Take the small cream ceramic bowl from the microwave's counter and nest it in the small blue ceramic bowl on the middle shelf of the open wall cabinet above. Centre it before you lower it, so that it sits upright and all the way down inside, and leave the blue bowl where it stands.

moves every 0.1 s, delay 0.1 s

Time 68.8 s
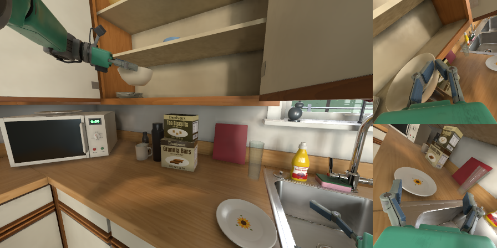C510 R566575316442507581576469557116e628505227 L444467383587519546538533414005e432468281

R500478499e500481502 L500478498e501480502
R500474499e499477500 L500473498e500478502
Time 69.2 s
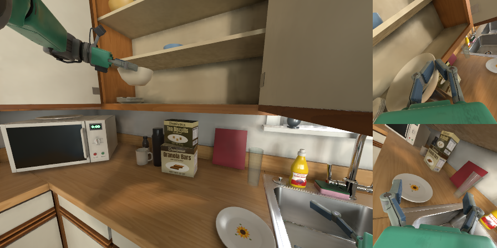C510 R566574316442507581576469557116e628504227 L444466383587519546538533414005e432468281

R500475498e500478500 L500475498e500479502
R500476499e500479502 L500476498502500500500e501479502
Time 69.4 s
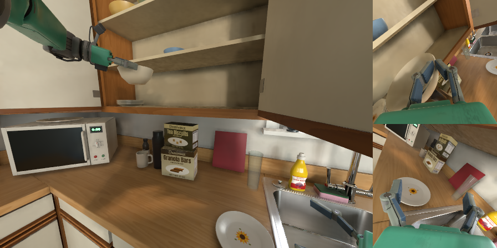C510 R566573315442507581576469557116e628504226 L444466383587519546538533414005e432468281

R500476499e500479502 L500476498e501479502
R500476499e500479502 L500476498e501479502
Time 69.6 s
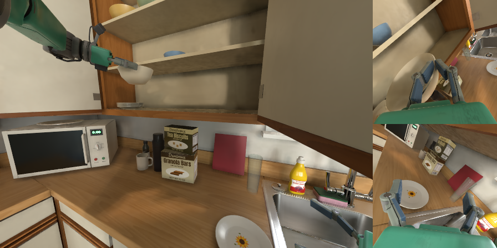C510 R566573316442507581576469557116e628504226 L444466383587519546538534414005e432468281

R500476498e500479502 L500475498e500479502
R500477499e500480503 L500476498e500479502
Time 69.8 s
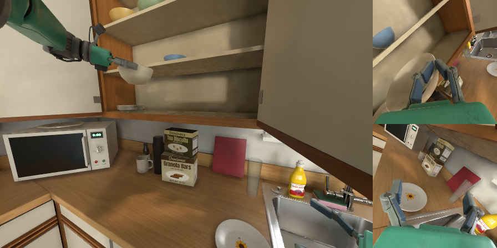C510 R566573316442507581576469557116e628504226 L444466383587519546538534414005e432468281

R500478499e500480502 L500476498e500479502
R500477499e500479502 L500476498e500480502
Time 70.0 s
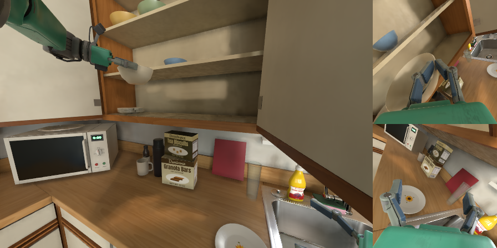C510 R566573316442507581576469557116e628504226 L444466383587519546538534414005e432467281

R499477498e500480502 L500477498e501480502
R499477498e500480502 L500477497e501480503
